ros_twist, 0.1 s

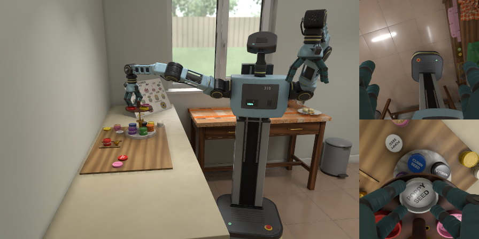R 40 -769 211, 0 1 -100, -82 58 1, 33, tips 20 -24 129, 19 25 131, -19 23 131, -19 -24 131. L 498 114 454, 0 0 -100, 0 -100 0, 112, tips 19 66 131, 19 -66 131, -19 -66 131, -19 66 131. Base. Camera 1578 -213 605, -94 -16 -30, -16 99 0

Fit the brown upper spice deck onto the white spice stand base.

right_twist: {linear: {x: 0.000, y: 0.000, z: 0.000}, angular: {x: 0.00, y: 0.00, z: 0.00}}
right_gripper: {position: 0.018}
right_thumb: {thumb_x: -0.007, thumb_y: -0.005, thumb_z: 0.017}
right_index: {index_x: 0.000, index_y: 0.000, index_z: 0.000}
right_middle: {middle_x: 0.000, middle_y: 0.000, middle_z: 0.000}
right_ring: {ring_x: 0.000, ring_y: 0.000, ring_z: 0.000}
left_twist: {linear: {x: 0.000, y: 0.000, z: 0.000}, angular: {x: 0.00, y: 0.00, z: 0.00}}
left_gripper: {position: 0.112}
left_thumb: {thumb_x: 0.000, thumb_y: 0.000, thumb_z: 0.000}
left_index: {index_x: 0.000, index_y: 0.000, index_z: 0.000}
left_middle: {middle_x: 0.000, middle_y: 0.000, middle_z: 0.000}
left_ring: {ring_x: 0.000, ring_y: 0.000, ring_z: 0.000}
cmd_vel: {linear: {x: 0.000, y: 0.000}, angular: {z: 0.00}}
